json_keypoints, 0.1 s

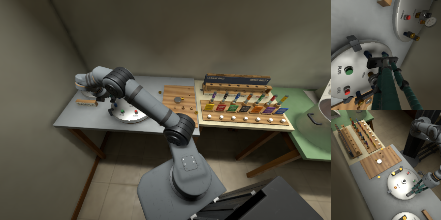R 738 146 133, 48 -30 -82, 80 52 28, 33. Base. Head -28 51. Camera 7 133 757, 55 -30 -78, -47 -88 0
{"arm": {"points": [679.4, 182.3, 231.2, 716.3, 132.2, 125.3, 758.8, 159.8, 140.2]}, "base": [0.0, 0.0, 0.000], "head": [-0.490, 0.893]}

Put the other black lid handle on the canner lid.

{"arm": {"points": [679.1, 181.8, 230.6, 719.6, 134.3, 125.8, 754.8, 157.1, 138.2]}}
